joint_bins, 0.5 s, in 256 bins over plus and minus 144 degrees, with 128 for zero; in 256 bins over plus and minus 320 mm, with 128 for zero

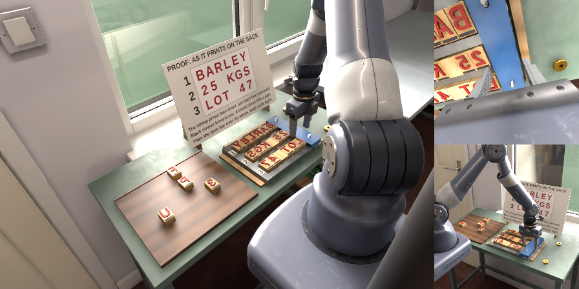R joints 43 53 92 0 35 -43, 388 -302 49, 1 -1 -100, 0 -100 1, 62. Torso joints 507. Base. Camera -56 364 621, 63 -46 -63, -64 -77 -8

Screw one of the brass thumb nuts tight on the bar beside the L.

131 126 126 128 133 109 92 128 128 128 128
